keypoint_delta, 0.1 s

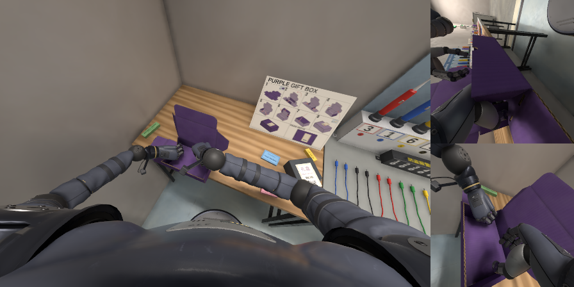R -75 614 286, -5 100 2, -46 -4 89, 39, tips 15 20 124, 21 74 125, 4 74 125, -12 75 122, -28 77 109. L -202 705 381, 25 67 69, -94 0 34, 0, tips 13 -38 123, 17 -51 125, 4 -49 124, -13 -47 122, -28 -49 110. Base. Head 5 59. Camera 723, 0 85 52, 100 0 0

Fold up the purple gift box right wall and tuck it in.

R483527513511498486507502505t500496500i500504500m500504500r500504500l500504500 L498507500503496502503496502t503479491i503516493m500504498r500499500l500500500 B500500500
